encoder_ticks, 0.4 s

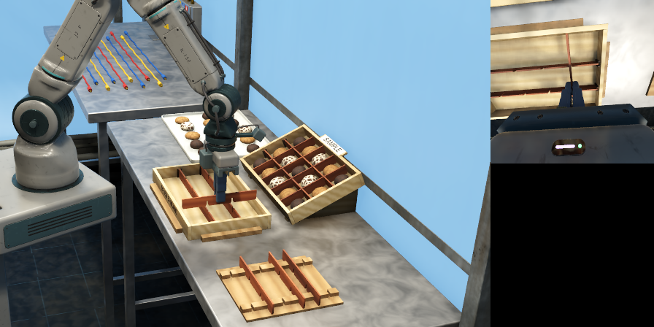R joints 47 23 -6 122 4 36 -36, 315 -331 925, 0 -1 -100, -34 -94 1, 2. Torso joints 523. Base. Camera -678 -1529 1706, 61 68 -41, 76 -65 4
2588,2305,1983,3431,2089,2452,1642,2,523,0,0,2048

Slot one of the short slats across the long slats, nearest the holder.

2588,2320,1985,3428,2092,2440,1642,0,523,0,0,2048
